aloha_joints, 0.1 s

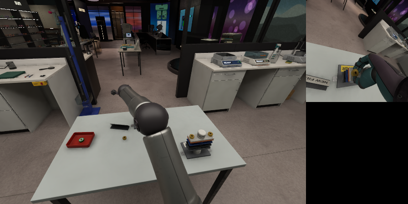R joints -15 44 -6 58 -28 54 58, 736 73 153, 0 0 -100, 82 -57 0, 16, tips 11 32 123, 24 64 125, 6 62 125, -10 42 57, -22 40 52. Torso joints 586. Base. Camera 29 131 672, 81 -22 -54, -26 -97 0
[-0.263, 0.767, -0.097, 1.015, -0.482, 0.947, 1.020, 0.17, 0.011, 0.032, 0.123, 0.024, 0.064, 0.125, 0.006, 0.062, 0.125, -0.010, 0.042, 0.057, -0.022, 0.040, 0.052, 0.586, 0.000, 0.000, 0.000]

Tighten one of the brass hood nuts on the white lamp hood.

[-0.249, 0.757, -0.077, 1.030, -0.479, 0.917, 0.971, 0.03, 0.014, 0.037, 0.122, 0.023, 0.062, 0.124, 0.006, 0.060, 0.124, -0.011, 0.042, 0.056, -0.021, 0.040, 0.052, 0.586, 0.000, 0.000, 0.000]
